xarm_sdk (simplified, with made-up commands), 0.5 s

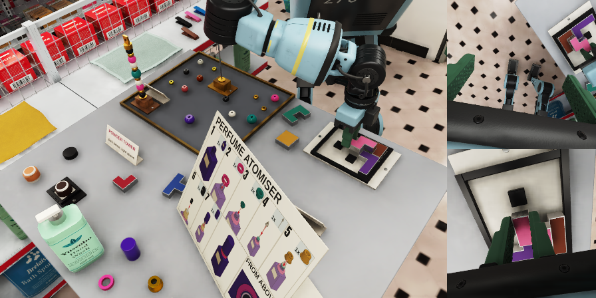R 499 -65 42, 0 0 -100, -78 62 0, 20. L 501 143 282, 1 0 -100, 1 -100 0, 110. Base. Camera 1149 -288 710, -68 -9 -73, -5 100 -7
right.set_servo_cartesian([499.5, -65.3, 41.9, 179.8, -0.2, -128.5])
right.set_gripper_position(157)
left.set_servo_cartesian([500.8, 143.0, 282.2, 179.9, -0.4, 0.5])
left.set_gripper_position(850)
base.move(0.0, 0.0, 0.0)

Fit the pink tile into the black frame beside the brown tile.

right.set_servo_cartesian([499.5, -66.3, 32.1, 179.8, -0.2, -128.7])
right.set_gripper_position(2)
left.set_servo_cartesian([500.8, 143.1, 282.2, 179.9, -0.4, 0.5])
base.move(0.1, 0.2, 0.0)
